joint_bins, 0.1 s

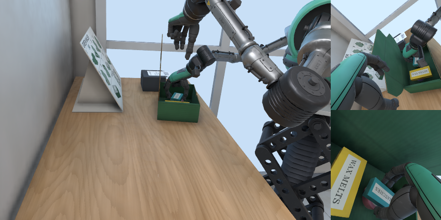R joints 55 10 -71 90 15 -89 53, 500 48 44, 3 -22 -97, 98 19 -1, 49, tips 15 14 125, 24 78 126, 6 78 125, -10 40 61, -22 41 55. L joints 15 68 14 124 96 -77 -13, 409 262 287, 12 -13 -98, -67 72 -18, 59, tips 15 -10 125, 24 -84 126, 7 -84 125, -10 -40 66, -21 -40 59. Torso joints 308. Base. Camera 105 1055 454, 37 -84 -41, -90 -43 8

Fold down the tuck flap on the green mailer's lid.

130 128 131 131 130 123 126 129 128 128 128 128 128 128 128 128 128 128 128 128 128 128 128 128 128 128 128 128 128 128 158 128 128 128 128 128 128 128 128 128 128 128 128 128 128 128 128 128 128 128
